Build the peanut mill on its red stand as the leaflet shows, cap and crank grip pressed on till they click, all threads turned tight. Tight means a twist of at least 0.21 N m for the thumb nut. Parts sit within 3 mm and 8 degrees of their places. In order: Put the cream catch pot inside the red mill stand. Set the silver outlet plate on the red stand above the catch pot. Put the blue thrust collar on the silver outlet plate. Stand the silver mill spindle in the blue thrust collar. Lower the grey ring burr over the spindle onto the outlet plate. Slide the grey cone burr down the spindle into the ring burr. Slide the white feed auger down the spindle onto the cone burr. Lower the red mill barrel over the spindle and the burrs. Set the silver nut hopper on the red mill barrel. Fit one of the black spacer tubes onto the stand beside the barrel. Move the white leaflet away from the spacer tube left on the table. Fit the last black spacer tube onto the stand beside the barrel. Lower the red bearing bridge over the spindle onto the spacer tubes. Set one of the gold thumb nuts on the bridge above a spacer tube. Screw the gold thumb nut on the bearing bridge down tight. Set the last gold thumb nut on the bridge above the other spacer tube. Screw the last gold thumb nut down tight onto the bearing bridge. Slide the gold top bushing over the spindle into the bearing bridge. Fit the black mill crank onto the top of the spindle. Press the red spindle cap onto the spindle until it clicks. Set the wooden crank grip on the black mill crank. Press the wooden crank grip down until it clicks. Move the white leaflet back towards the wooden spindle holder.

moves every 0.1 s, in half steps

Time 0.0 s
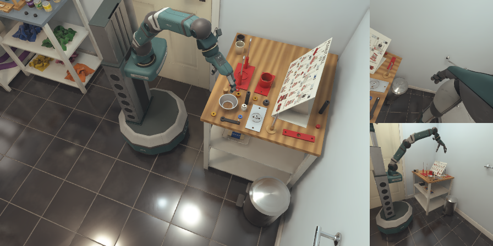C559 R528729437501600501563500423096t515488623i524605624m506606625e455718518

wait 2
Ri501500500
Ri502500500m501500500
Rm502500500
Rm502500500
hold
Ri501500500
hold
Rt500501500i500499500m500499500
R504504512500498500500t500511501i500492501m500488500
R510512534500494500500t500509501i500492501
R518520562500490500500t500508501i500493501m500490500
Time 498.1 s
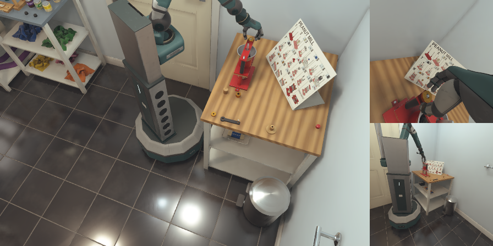C559 R577778549498600498600502500039t515520624i523574625m506574625e488661548

R498510506480470498500
R498508506480470498500
R498502506481472496500
R498500503488482496500
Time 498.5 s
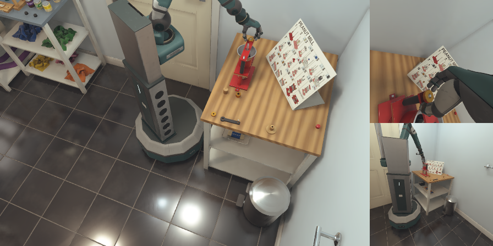C559 R577779550502599484598502521039t515520624i523574625m506574625e489661549

hold
hold
hold
Rt500504500i500496500m500495500
hold
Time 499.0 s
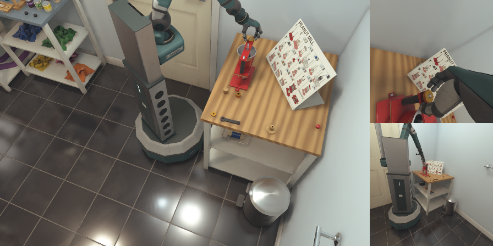C559 R577779550503598482597501524038t515520624i523574625m506573625e489661549

Ri500496500m500495500
Rt500503500i500496500m500495500
Rt500503500i500496500m500495500
Rt500503500i500496500m500495500
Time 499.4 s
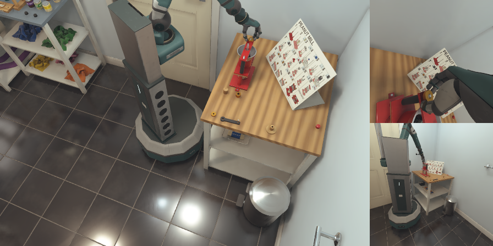C559 R577779550503598482597501524028t515525624i523568625m506567626e489661549

Rt500503500i500496500m500500499
Rt500503500i500496500m500501499
Rt500499500i500496500
Rt499500500i501500500m500499500
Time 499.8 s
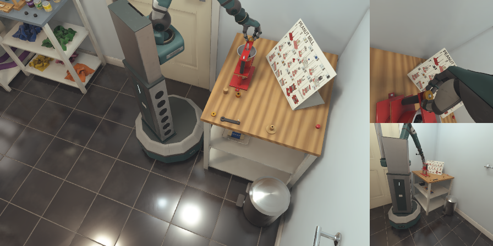C559 R577779550503598482597501524025t515526624i524564626m506568625e489661549

Rt501514496i499494498m500491497
Rt503530489i498486495m500485494
Rt504538483i497481493m499481492
R500500500m499481492
Ri497481493m499480492
Rm499480491
Rt504536483i497482493
hold
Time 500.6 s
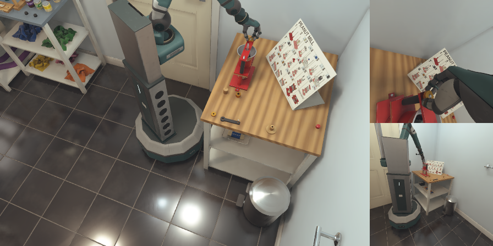C559 R577779550503598482597501524019t515530624i524562625m505565625e489661549

hold
R502500497508510503500
R503500495514520505500
R502500494510516503500
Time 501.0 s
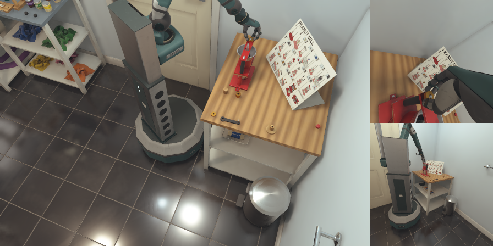C559 R577779550500599486598502518018t513530623i524559624m504566625e489661549

R502500494504508501500i497486495
hold
hold
R502500494507512500500
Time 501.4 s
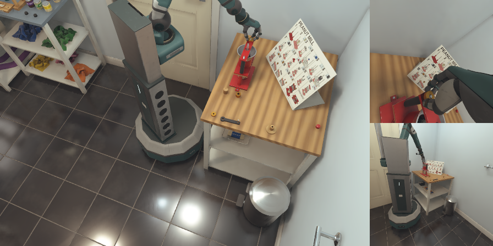C559 R577779550500599488599502515018t513530624i524559625m504566625e489661549

R503500492513522502500
R501500491510518503500
Rt509537483i497487494m501479490
hold
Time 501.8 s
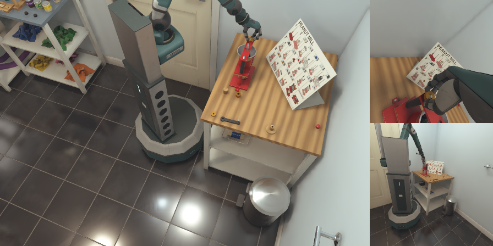C559 R577779550498600494600502506018t511530623i524559624m505567625e489661548

hold
R501500491507514500500
R501500491514522500500t510537482
R501500491512518501500
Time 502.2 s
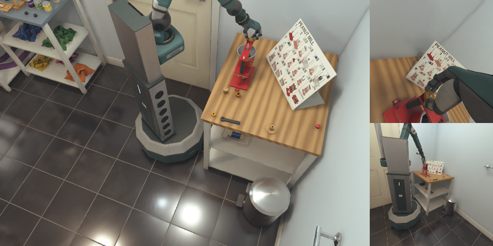C559 R577779550498600499600502499018t511530623i525559624m507567625e489661548

hold
Rt512537482i496486494
hold
R502500494503504500500
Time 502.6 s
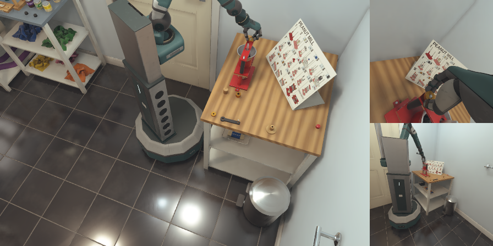C559 R577779550498600501600502496019t511530623i523560624m508567625e489661548

R500500493507512500500t514537482i497485494
R501500491513520499500
R501500491512518501500
hold
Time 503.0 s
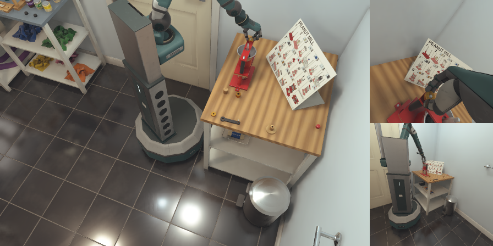C559 R577779550499600508599502487019t510529623i523560624m508567625e489661548

R500502493t516538482m497478490
hold
R499500492503504500500
R498502489508514499500
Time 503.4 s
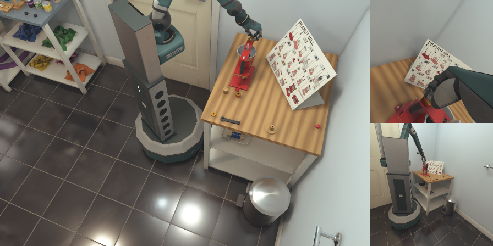C559 R579779551500600508599501486000t526551616i522557623m505562624e489661548

R490502486513522499500t495518491i498486494m500480492
R487500491510516500500
R489502495504508501500i498483493
Rt496515492i499481493m501481492
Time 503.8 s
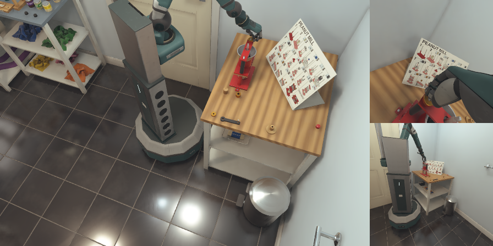C559 R579779550502599514597501477000t524553617i521558624m504560624e489661547

Rt496515491
Rt497514492
Rt494504498i495489495m503489494
Rt492483505i495504499m503504499
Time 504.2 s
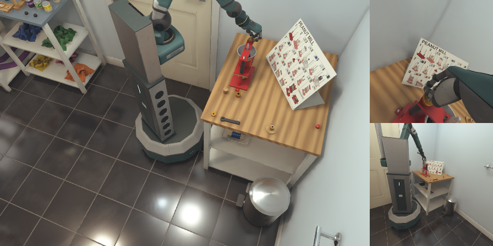C559 R579779550503599514597501477000t525552617i526558625m504560624e489661547

Rt491468507i498514500m503515500
Rt490464508i501516501m501516501
Rt488459508i500513501m501513502
Rt489461504m501505500
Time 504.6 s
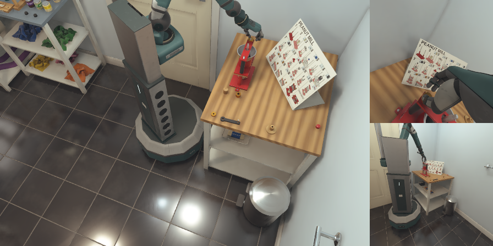C559 R578777549503599514597501477026t519534621i525574626m506576625e488661547

Rt489463502
Rt489463501m500499500
Rt496484501
Rt503510501
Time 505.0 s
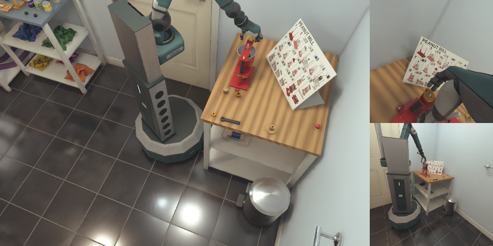C559 R577779549502599514597502477060t510501623i524575625m506576625e489661547

Rt505517501
Rt504514500
hold
R500500500
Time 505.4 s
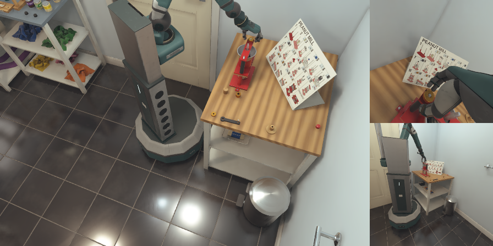C559 R577779549502599514597502477043t515517624i524575625m506575625e489661547

hold
R500498500
R500486500
R500472500
R500466500
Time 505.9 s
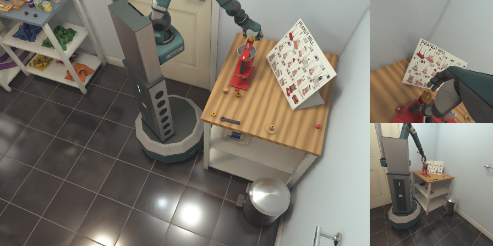C559 R577776549502599514597502477043t515518624i524575625m506575625e487661547

R500468500
R500480500
hold
hold
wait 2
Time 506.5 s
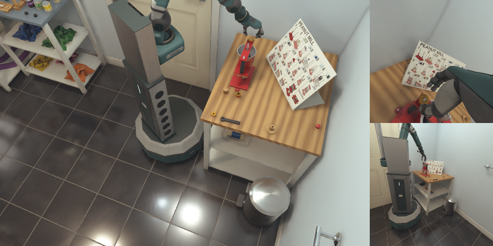C559 R577772549502599514597502477043t515518624i524575625m506575625e484659547

hold
R499502502
hold
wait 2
R492488480500504500500t500499500i500502500m500502500
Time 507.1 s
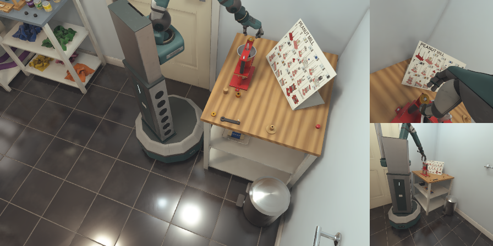C559 R577772549502599514597502477043t515518624i524575625m506575625e484659548

R484478460499508502500
R474478430497514500500
R468484411497518500500
R464490396497522500500
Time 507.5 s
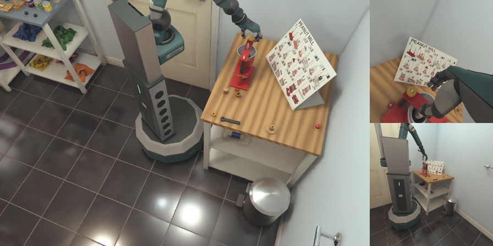C559 R572769537503599513595502468046t515517624i524577625m506577625e478658546

R460496391494522501500
R458502387494522501500
R452510388496524502500
R450522391496524502500
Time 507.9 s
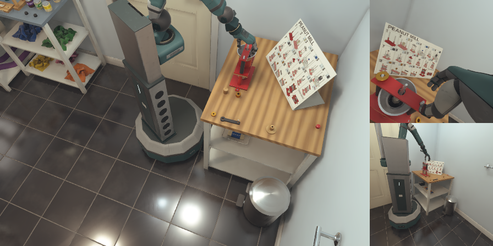C559 R564769516504599510588501453046t515517624i524577625m506577625e474657543

R446532396493522503500
R443546401493520503500
R441556407493520503500
R439566417495518504500
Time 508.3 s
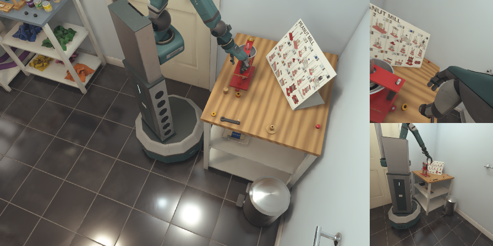C559 R554777497504600507580501440046t515517624i524577625m506577625e477658537

R440574426495518504500
R438580432496516502500
R437584436496516502500
R438584439496516502500
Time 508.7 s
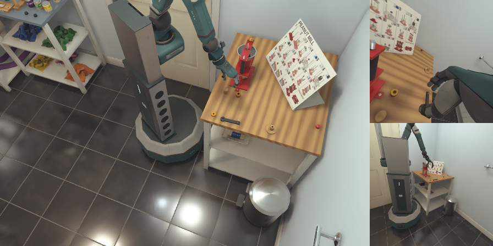C559 R542793484503600504573501431046t515517624i524577625m506577625e485663526

R438586442496516502500
R440588443496514502500
R442588444495514504500
R445588449496514502500
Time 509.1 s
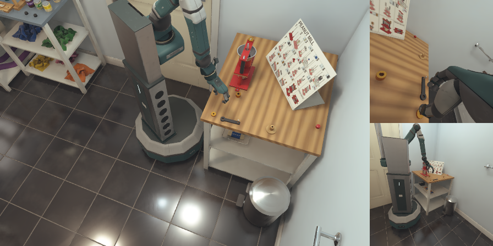C559 R530811473501600502565501424046t515517624i524577625m506577625e492673510

R451588455496512502500
R464576467499508502500
R477560481499506502500
R489538492
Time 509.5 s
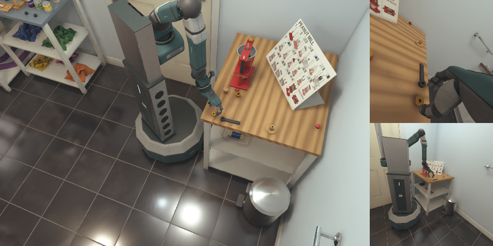C559 R523826467500600501560501420046t515517624i524577625m506577625e496686496

R495522497
R500510497
R498506499
hold
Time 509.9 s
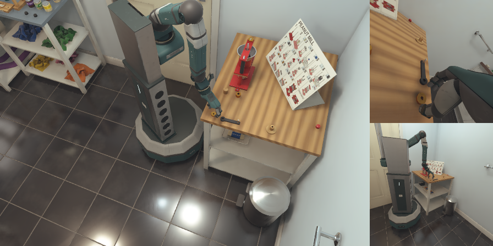C559 R523829466500600500559500419046t515517624i524577625m506577625e498689494

hold
hold
R502516501
R502530501
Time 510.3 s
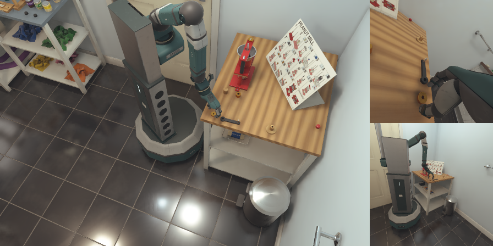C559 R523831466500600500559500419046t515517624i524577625m506577625e498690493

R502538501
R502532501
R500520503
hold
